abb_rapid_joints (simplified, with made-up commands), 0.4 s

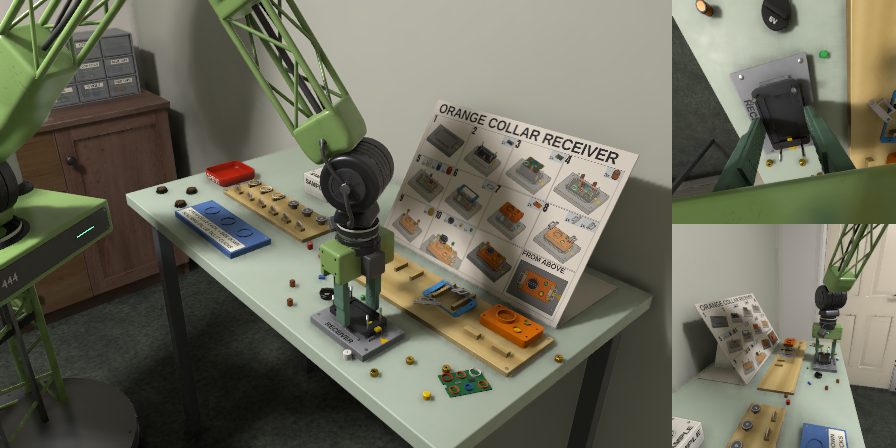R joints 0 42 106 1 33 31, 842 5 852, 0 1 -100, 52 85 1, 51. Torso joints 589. Camera 1069 -729 1410, -30 84 -46, 94 33 -1
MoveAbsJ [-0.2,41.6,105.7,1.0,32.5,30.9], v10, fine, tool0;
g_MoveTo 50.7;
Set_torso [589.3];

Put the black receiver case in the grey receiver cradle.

MoveAbsJ [-0.3,41.9,105.6,0.4,32.4,31.5], v10, fine, tool0;
g_MoveTo 40.9;
